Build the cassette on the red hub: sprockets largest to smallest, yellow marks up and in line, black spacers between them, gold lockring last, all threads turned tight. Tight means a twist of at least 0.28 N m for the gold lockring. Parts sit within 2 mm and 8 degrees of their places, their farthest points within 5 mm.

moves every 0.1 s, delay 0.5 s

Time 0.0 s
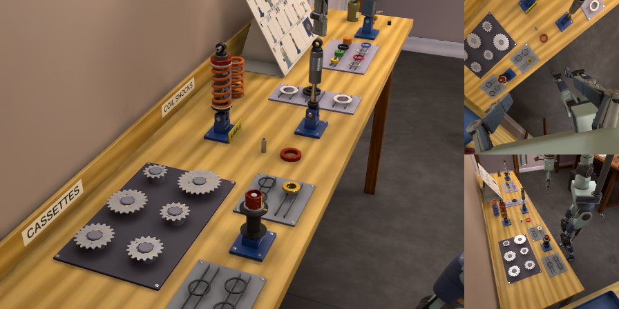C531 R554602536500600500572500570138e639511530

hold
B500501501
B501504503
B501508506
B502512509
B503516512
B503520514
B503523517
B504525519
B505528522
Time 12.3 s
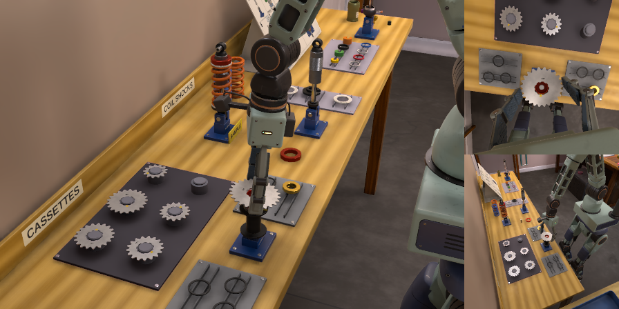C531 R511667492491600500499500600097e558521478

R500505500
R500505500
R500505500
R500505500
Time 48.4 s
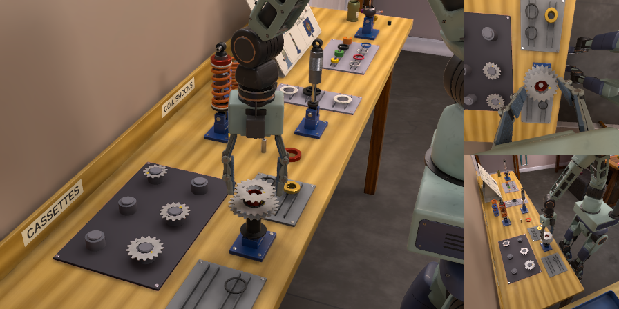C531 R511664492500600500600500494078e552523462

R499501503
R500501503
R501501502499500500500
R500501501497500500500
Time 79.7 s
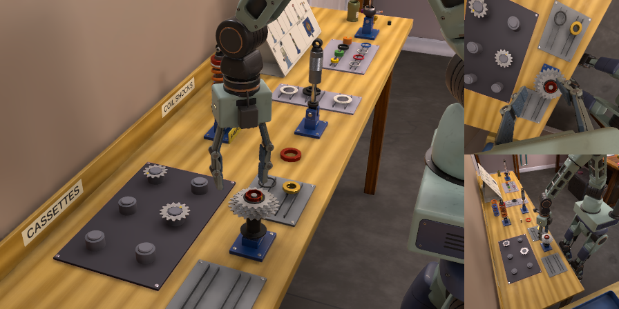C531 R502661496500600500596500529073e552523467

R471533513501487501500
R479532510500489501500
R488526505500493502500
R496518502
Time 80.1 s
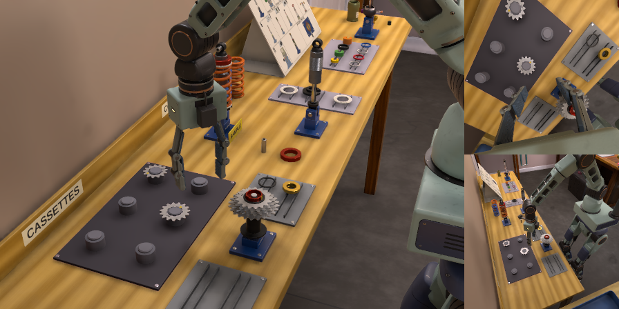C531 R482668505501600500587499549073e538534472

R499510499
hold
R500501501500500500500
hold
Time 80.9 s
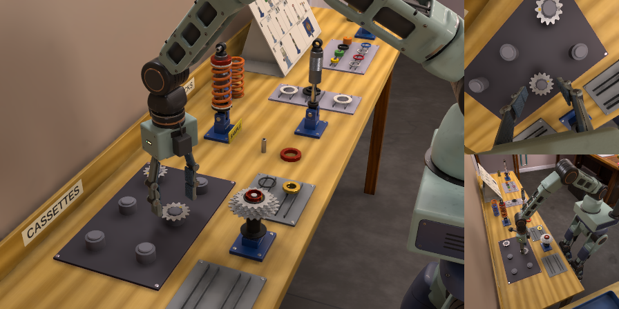C531 R470685510500600500576500565073e524552481

R500505499
R500510499
R500511499
R500509500
R500505500
hold
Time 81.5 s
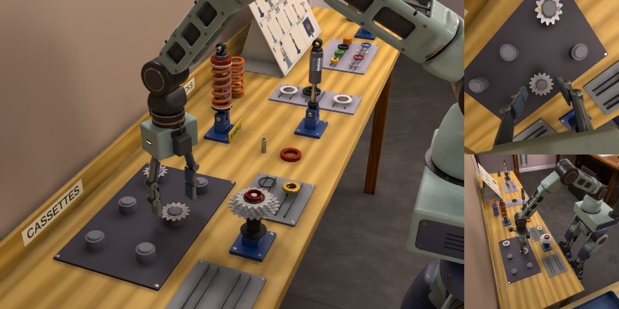C531 R470685510500600500576500565073e523552481

hold
R500500500500500500483
hold
hold
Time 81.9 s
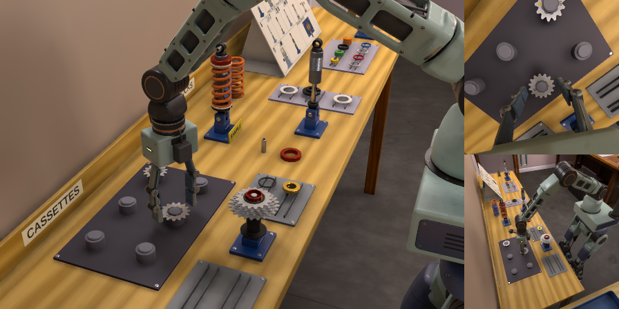C531 R470690510500600500576500565073e522555481

hold
hold
hold
hold
hold
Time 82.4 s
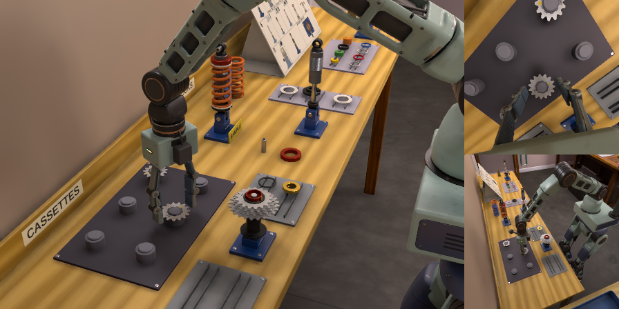C531 R470690510500600500576500565067e522555481

R500495500
R501489500500501500500
R503478499500507500500
R507470497500515500500
R516466492500524500500
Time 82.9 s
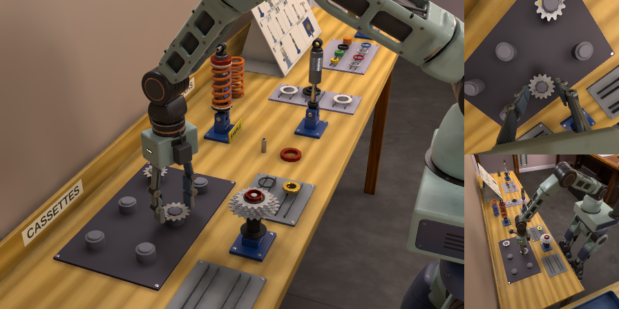C531 R470690510500600500576500565062e522555481

R525465488500530500500
R529467486500532500500
R531470486499533499500
R534475485499533499500
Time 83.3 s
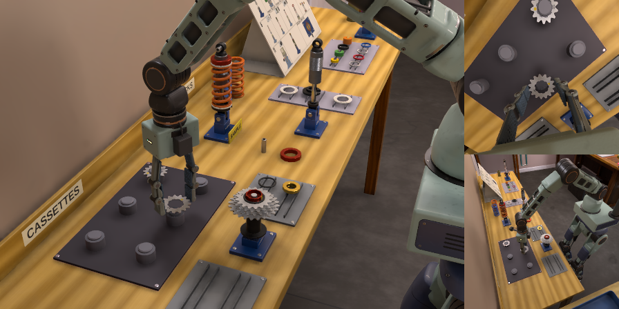C531 R471683510500600500580500559062e524551480

R538480483500533499500
R540488482500533499500
R540494482500532499500
R536499484500527499500
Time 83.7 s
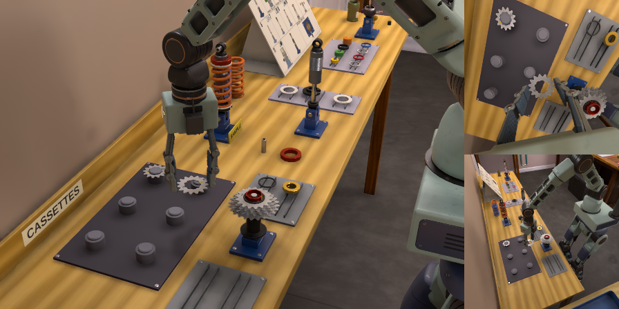C531 R482668505499600500598501518062e533538472

R530502486500521499500
R520507491500513499500
R510510496
R503508499
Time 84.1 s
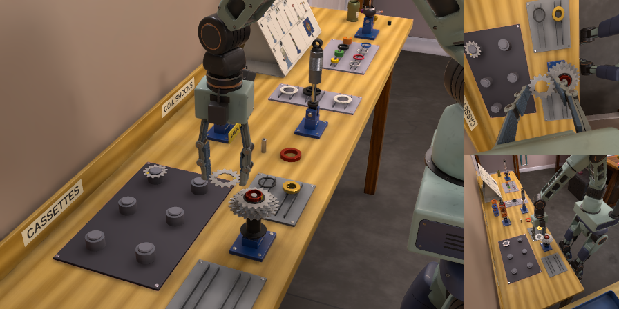C531 R499661497499600500595501468062e546527463

R501503500499500500500
hold
R500500500
hold
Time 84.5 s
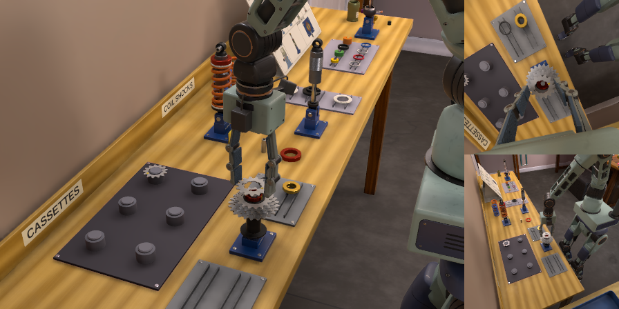C531 R510663493500600500583500444062e553523459

hold
hold
R500500499501500500500
R499501498504500497500
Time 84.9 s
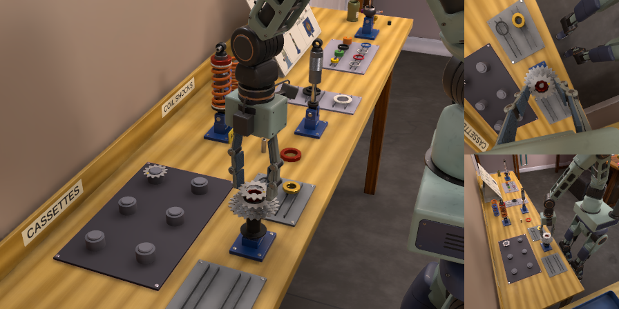C531 R511664493500600500583500444062e552524459

R498503497508500495500
R497503497510499494500
R498503498507499495500
R499503499504500497500
R500502502
R500501503
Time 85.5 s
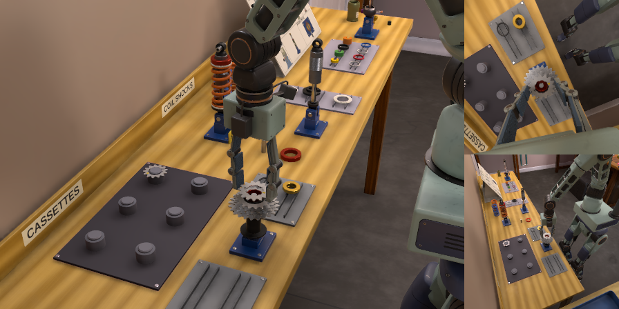C531 R511664492503600503583499444062e551524457

R501501502
R502501501499500501500
R502502502497500502500
R501503503495500503500
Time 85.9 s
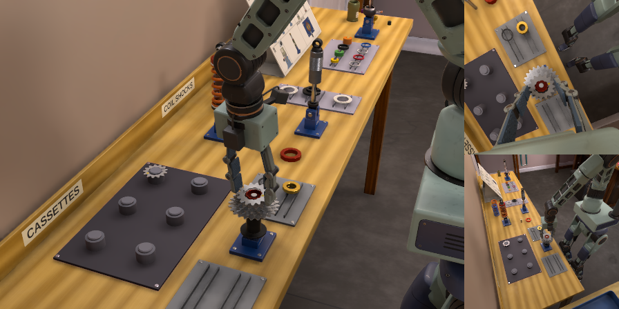C531 R510666491509599513583500444062e548529448

R501504503493500505500
R501507503492500506500
R501507502495500504500
R499500500502500498500
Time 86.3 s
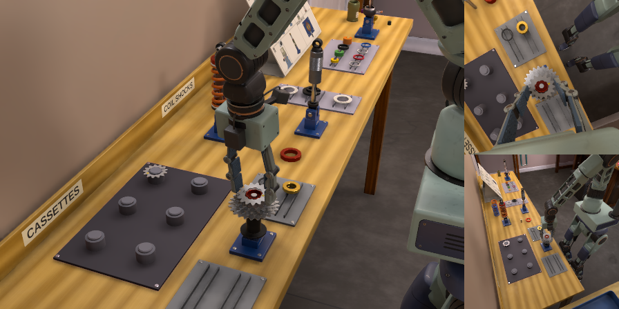C531 R510666492508599512583500444062e548528449

hold
hold
hold
hold
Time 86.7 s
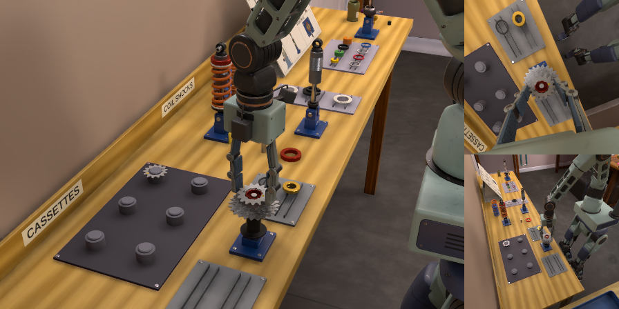C531 R510666492500600500583500444062e550525459

hold
R500498502
R501496503
R500496502499500502500
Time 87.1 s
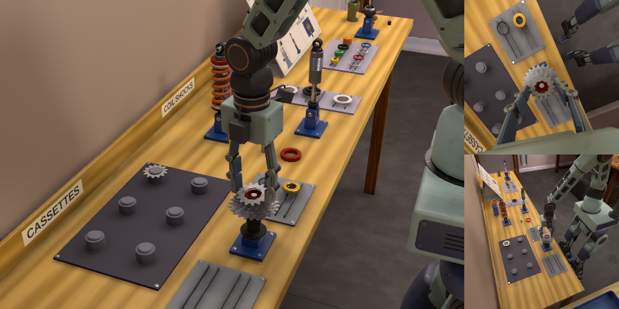C531 R510666492503600503583500444062e549526457

R500498499498500503500
R500499499498500502500
hold
hold
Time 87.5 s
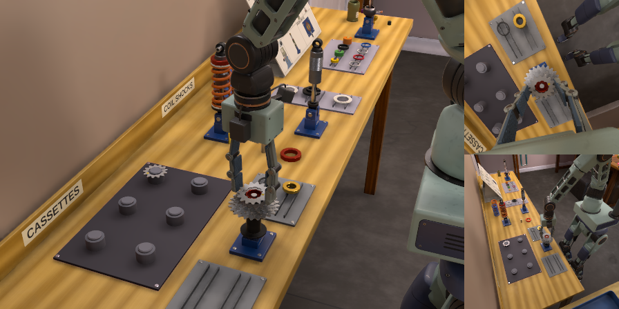C531 R510665492503600503583500444062e549525457

hold
hold
hold
hold
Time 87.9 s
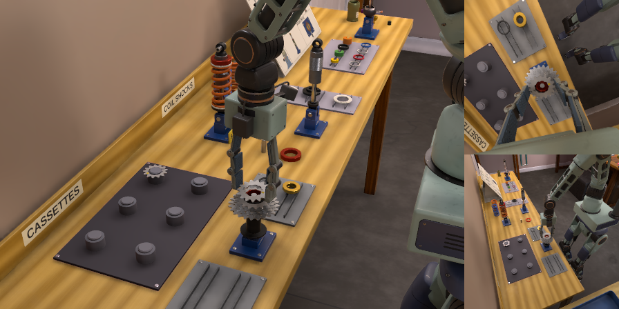C531 R510665493500600501583501444062e551524459

R500500499502500498500
R500501498505500496500
R499501497508500494500
R499501497509501494500
R499501497508500495500
R500503498505500496500
R500503501
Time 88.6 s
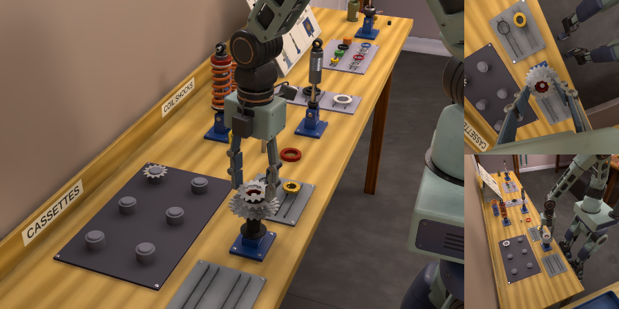C531 R510665493501600502583500444062e551524458

R500502503
R501501502
R502500502
R503501502498500501500
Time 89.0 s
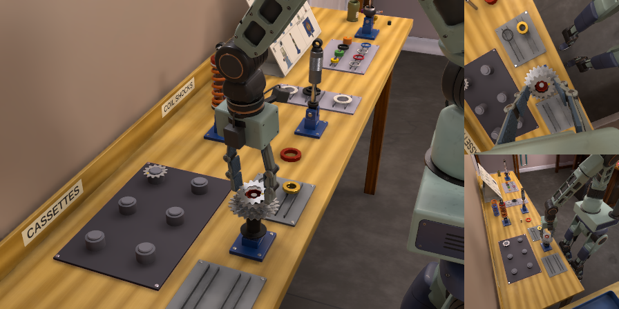C531 R510665491509599514583500444062e548528447

R502502503495500503500
R502503503493500505500
R502505503491500506500
R502506503491500505500
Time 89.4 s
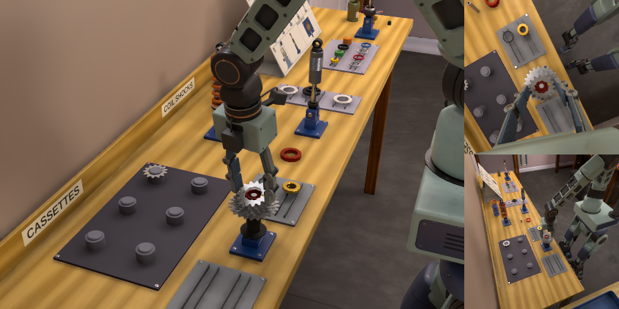C531 R510666491510598515583500444062e547530446

R499500500502500499500
R499500500507500496500
hold
hold
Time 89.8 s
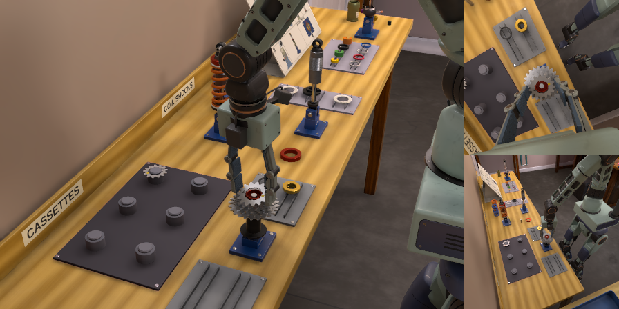C531 R510666492505600508583501444062e548527453

hold
hold
R501497502
R502495504499500500500
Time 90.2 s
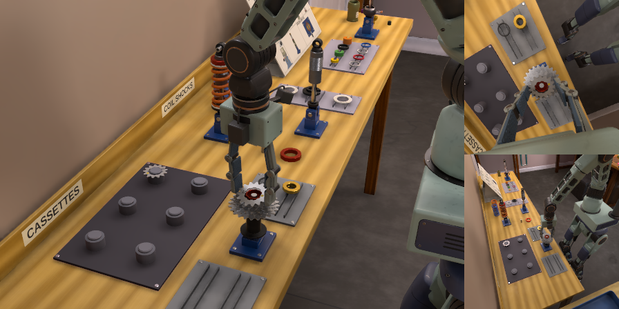C531 R510666492504600507583500444062e549526455

R501495503496500502500
R500497502494500504500
R500499500495500503500
hold
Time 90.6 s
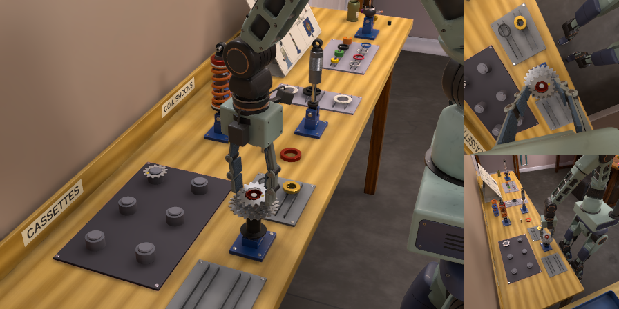C531 R510666492504600506583501444062e549526455

hold
hold
hold
hold
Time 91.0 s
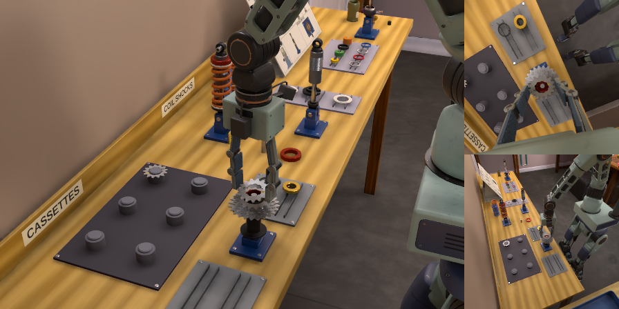C531 R510664493501600502583500444062e551524459

hold
R500500499502500498500
R500501497507500495500
R499502496510499493500
R498501496511499493500
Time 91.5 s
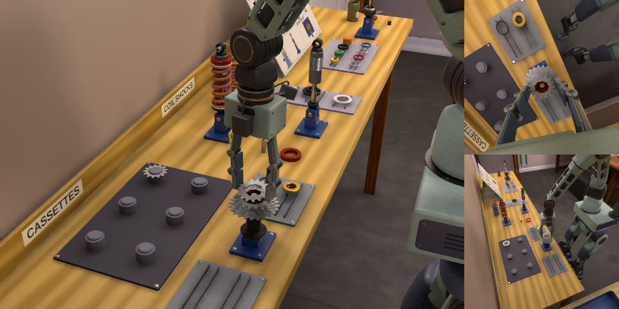C531 R511664493500600500583500444062e551524460

R498501498509500494500
R499502499506500496500
R499503500504500498500
R500502502
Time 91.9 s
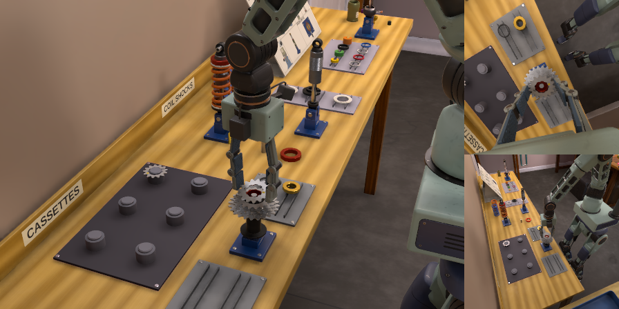C531 R511665492505600506583499444062e550525456

R501501502500500500500
R502501502499500500500
R503501502497500502500
R502502503494500504500
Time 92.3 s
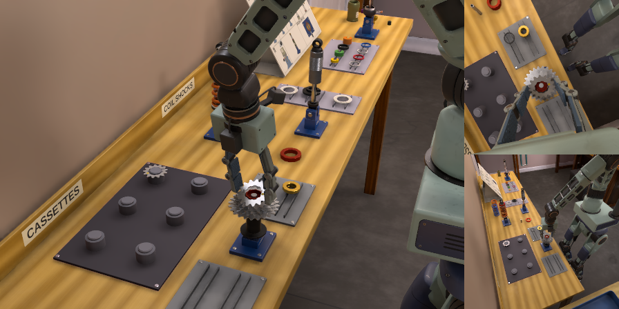C531 R510666491512598518583500444062e547530445

R502503503491500505500
R503505503489500506500
R502506503490500506500
R499500500503500498500
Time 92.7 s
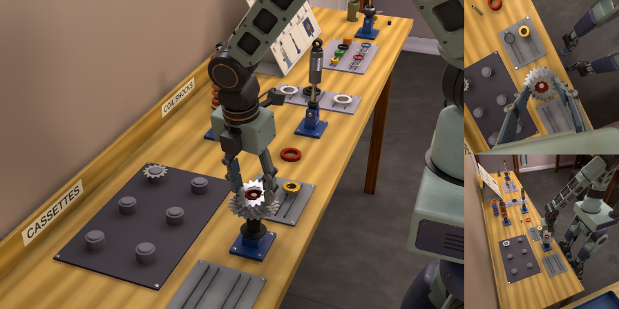C531 R510666491512598517583500444062e546530444

hold
hold
hold
hold
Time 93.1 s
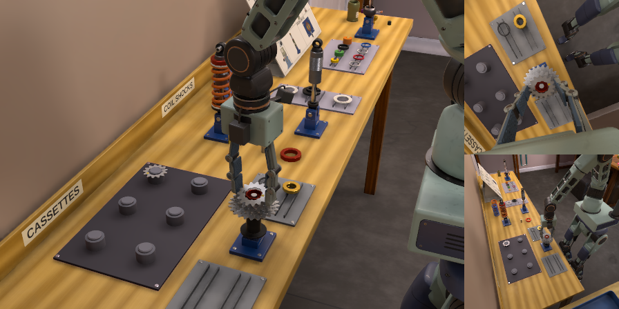C531 R510666492502600503583500444062e549526457

hold
R501500501498500501500
R502499502496500503500
R503499503495501504500
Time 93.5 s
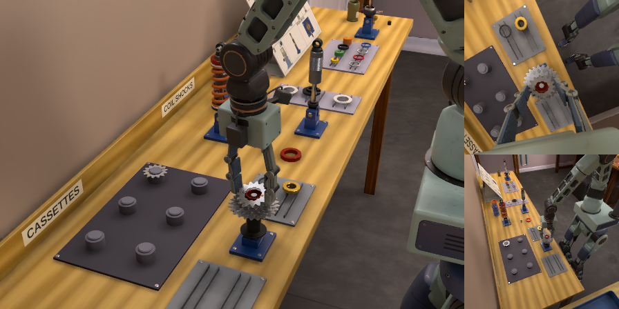C531 R510666492505600508583500444062e548527454

R503499504495501503500
R503499504497500502500
hold
R503499503500500500500
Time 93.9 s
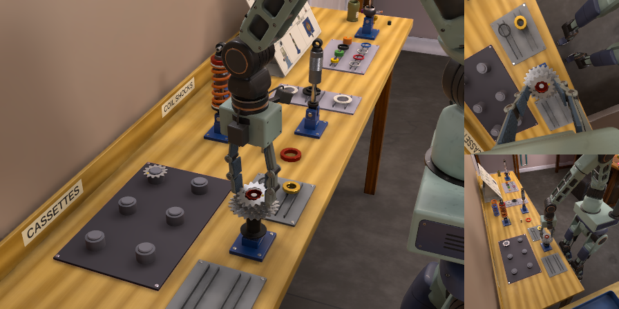C531 R510666492504600505583500444062e549526455

hold
hold
hold
R503500503499500501500
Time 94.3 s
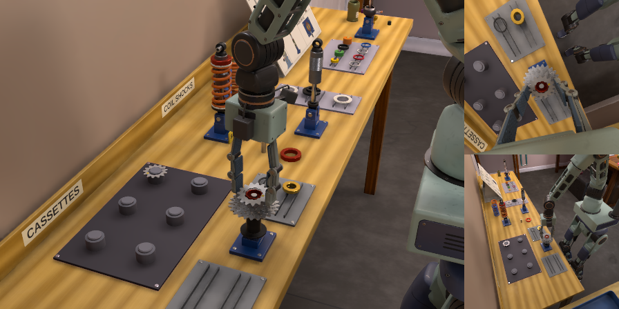C531 R510666492499600498583500444062e551524462

R503501503497500502500
R502501502497500502500
R502502502498500501500
R502503501
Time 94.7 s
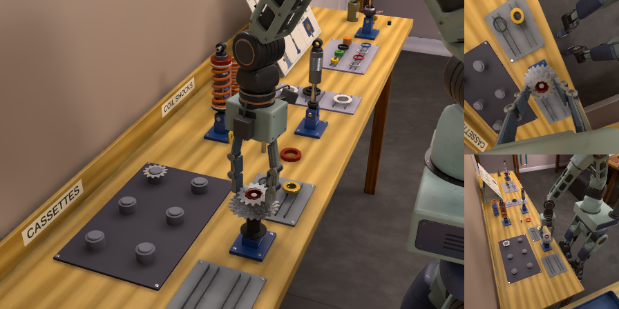C531 R510666492499600498583500444062e551524463

R501503501501500500500
R501504500502500499500
R500505500503500499500
R500505500502500499500
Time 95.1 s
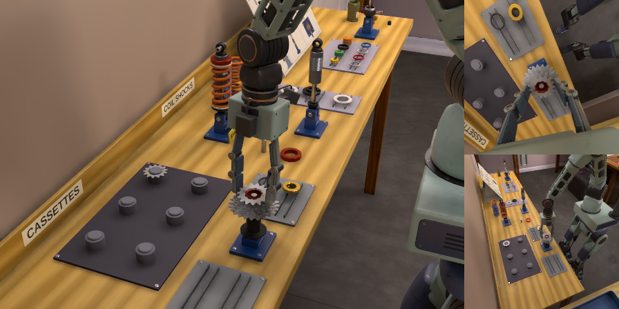C531 R511666492496600494583500444062e551523467

hold
hold
R501503501500499500500
R501502501499498501500
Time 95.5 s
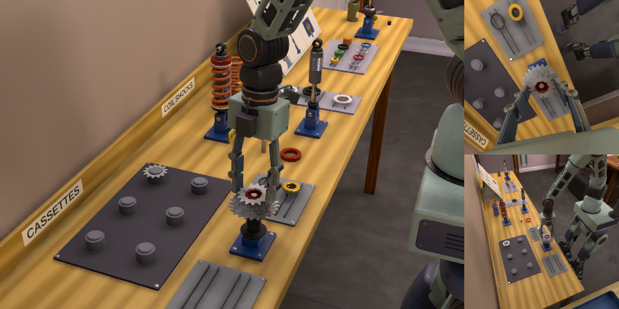C531 R511666492496600494583500444062e551523466

R501502502498497502500
R501502502498496501500
R501502501499496501500
hold
R501503500500498499500
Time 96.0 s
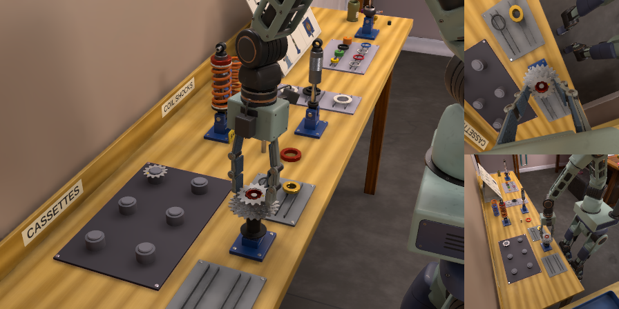C531 R511666492497600495583500444062e551524465

R500503500501499499500
R500503500501500499500
hold
hold
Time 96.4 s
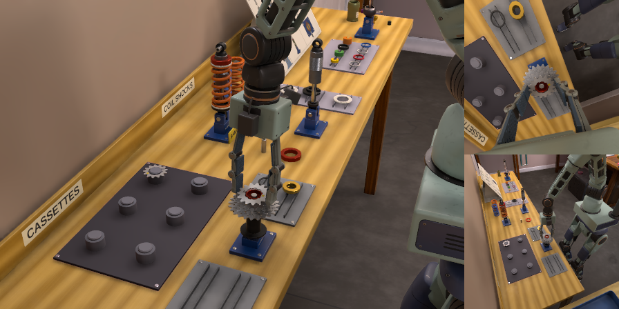C531 R511666493494600492584500446062e552523468

R500502500500500499500
R500500499
R501499500499500500500
R501498500497500502500
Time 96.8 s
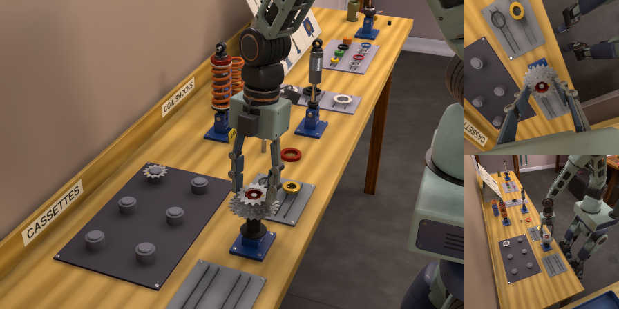C531 R511666492495600493584500446062e552523468

R501498501496500503500
R501499502496500503500
hold
R500499500
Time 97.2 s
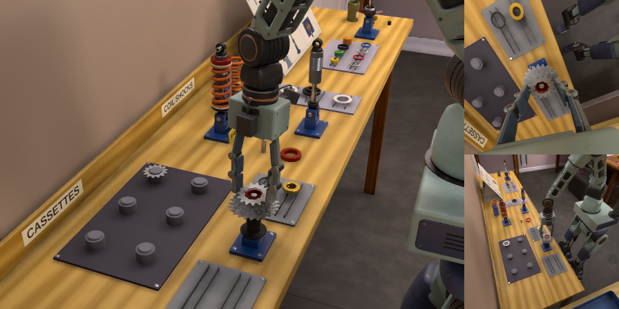C531 R511666492496600493584500446062e552523467

hold
hold
hold
R499501499501500499500
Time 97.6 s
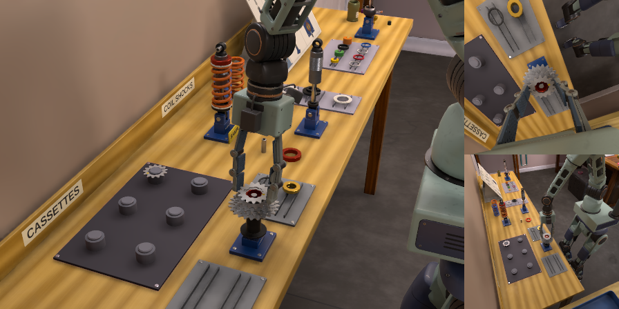C531 R511666493492599488584500446062e553522471

R498502499502500498500
hold
R500501501501500499500
R502501502
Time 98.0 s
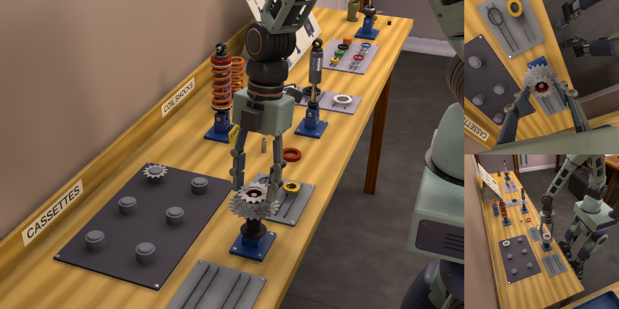C531 R511665493492599488584500446062e554522471

hold
hold
R500501500500500501500
R501502500499500501500
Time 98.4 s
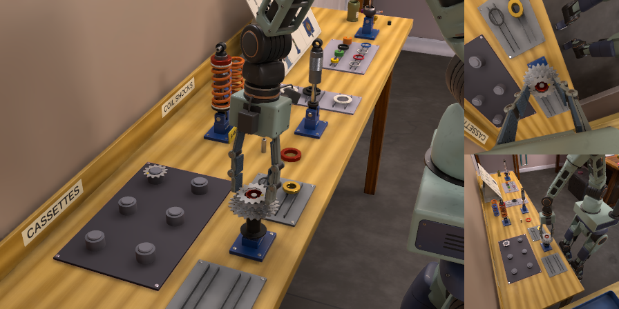C531 R510666493494599490584499446062e552523470

hold
R500503500
hold
R499501500
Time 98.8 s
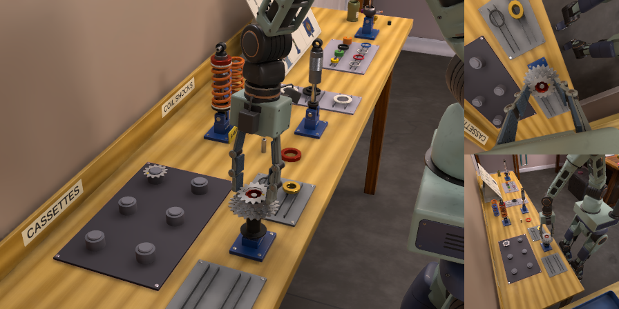C531 R511666493494599490584499446062e552523470

hold
hold
R500501500500500500510
R500501500500500500508
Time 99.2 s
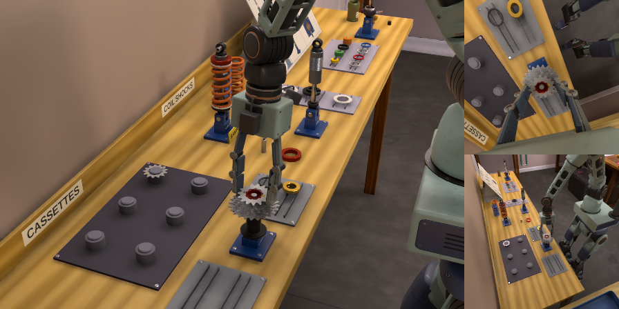C531 R511667493493599489584499446062e552523471

hold
hold
R500499500
R500494500501500499500
R501489503502500499500
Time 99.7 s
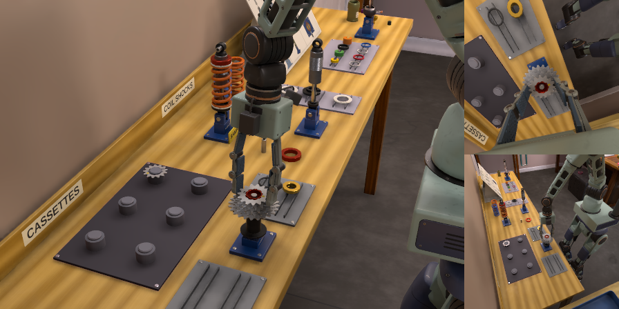C531 R511667493493599489584500446064e552523471

R503485513503499499500
R505485525502498499500
R507493537502497499500
R508503545502496498500
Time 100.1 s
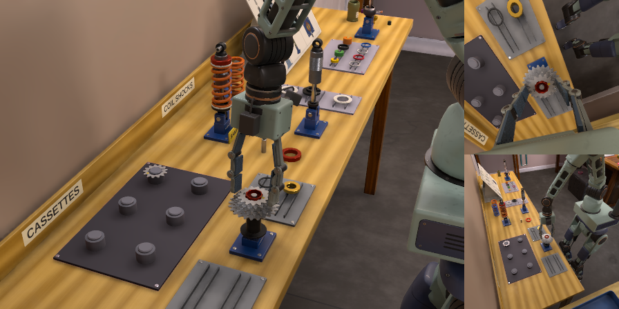C531 R511667493493599489584500446070e552523471

R509511547502496498500
R509516547503496499479
R509522544503495499500
R508526541503495499500
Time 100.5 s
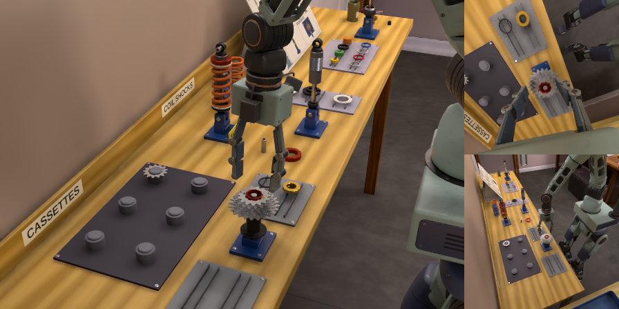C531 R512661499495600492585500447070e555521470

R507529539503496499500
R507530537503496499500
R506529529503496499500
R505529522502497499500
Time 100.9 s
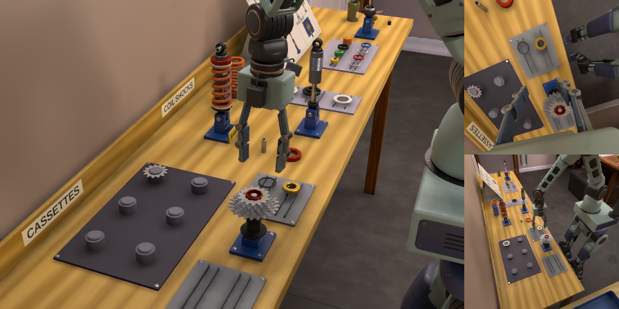C531 R515665519497600495588500452070e550525479

R502524511
R501518504501499500500
R500509500
R500503500
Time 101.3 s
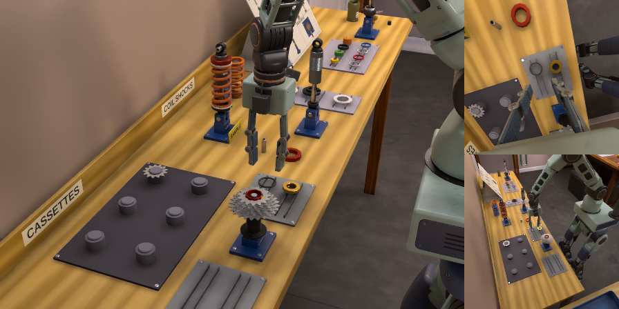C531 R518678536500600498591500459049e541535493

hold
hold
hold
R500505500
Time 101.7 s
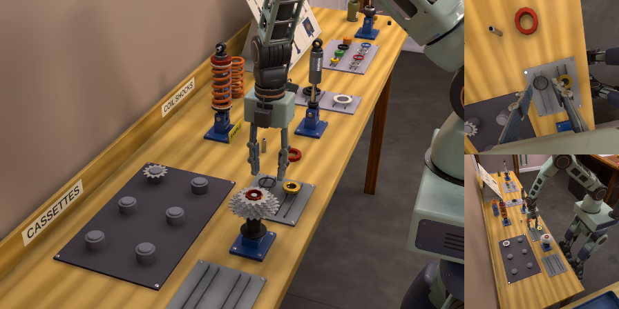C531 R520688542501600500592499462049e537543500

R499510500
R499510500
R499507500
R500504500
hold
